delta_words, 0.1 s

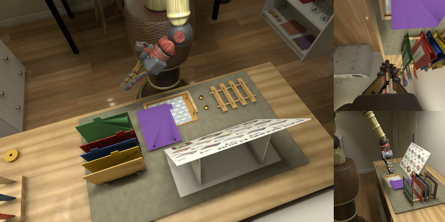R -176 632 503, -72 65 -23, 30 0 -95, 0. Base. Camera 831, -3 85 52, 100 4 0

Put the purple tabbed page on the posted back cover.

R right 6 down 5 near 7 tipaway 1 tipright 4 open 40 B500500500
